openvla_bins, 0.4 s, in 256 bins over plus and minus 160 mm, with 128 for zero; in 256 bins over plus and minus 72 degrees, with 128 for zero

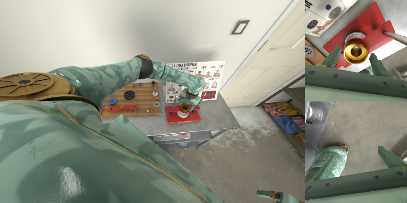R 549 463 454, 0 58 82, 77 52 -37, 110. L 220 29 681, 0 57 82, 71 58 -40, 74. Base. Head 40 55. Camera 1482, 0 -58 -82

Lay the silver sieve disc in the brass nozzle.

128 128 128 128 128 128 255 114 76 122 127 128 129 85 128 128 128 128 128
